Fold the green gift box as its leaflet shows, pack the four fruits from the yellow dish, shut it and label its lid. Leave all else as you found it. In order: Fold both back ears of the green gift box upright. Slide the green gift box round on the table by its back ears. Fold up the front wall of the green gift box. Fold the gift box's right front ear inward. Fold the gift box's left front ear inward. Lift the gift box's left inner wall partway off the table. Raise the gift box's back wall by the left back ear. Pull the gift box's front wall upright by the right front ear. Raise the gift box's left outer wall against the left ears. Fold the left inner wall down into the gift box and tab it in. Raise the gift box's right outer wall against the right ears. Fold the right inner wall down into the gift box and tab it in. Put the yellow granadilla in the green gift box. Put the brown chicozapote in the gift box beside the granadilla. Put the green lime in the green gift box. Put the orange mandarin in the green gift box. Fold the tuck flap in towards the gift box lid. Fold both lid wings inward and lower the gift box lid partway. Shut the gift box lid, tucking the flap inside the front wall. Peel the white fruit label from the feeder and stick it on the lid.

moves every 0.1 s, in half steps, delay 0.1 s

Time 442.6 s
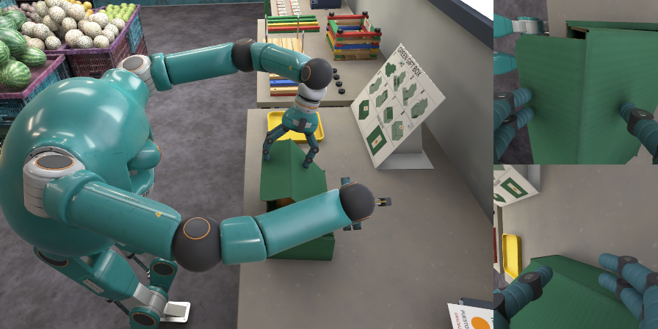C539 R559666414518573566507566425047t500467645i512532647m488532647e477621351 L523650441472595489596527493090t500554646i512446647m488447647e497604509

R508512588
R506514588
R505510575
R504504544
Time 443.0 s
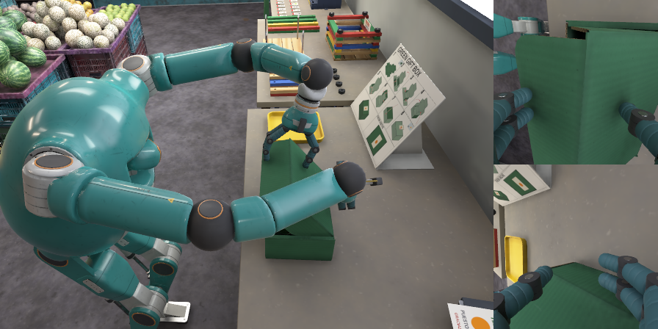C539 R560668433519573566507566425047t500467645i512532647m488532647e481622363 L523650442472595489596527492090t500554645i512447646m488447647e497604509

R501502513500502500500
Lt500499501
hold
hold
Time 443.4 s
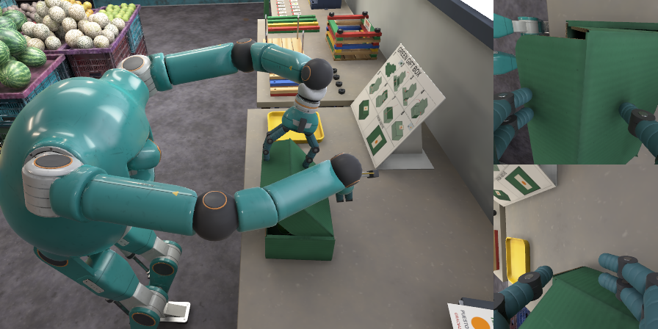C539 R561669438519573566506566425047t500467645i512532647m488532647e482623367 L523650441472595489596527493090t500555645i512447646m488447647e497604509

R488504497500498500500 L497508497500500490500m500501500
R476506496 L493514496499500479500i500501500m500510500
R478506497 L490516498498500475500m500511500
R488502499 L490516498498498475500m500511500
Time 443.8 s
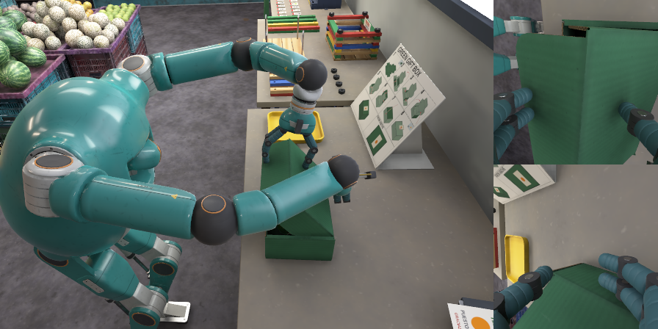C539 R558670438519573566507566425047t500467645i512532647m488532647e481623364 L522651441479597488598520492088t500554646i512447646m488449647e497604511

R494500501 L492518498498498475500t500495500i500504500m500499500
R498500500 L494518499498500475500t500492500i500506500m500498500
L494518499498500473500t500491500i500506500m500501500
L496518499498500473500t500494500i500505500m500504500
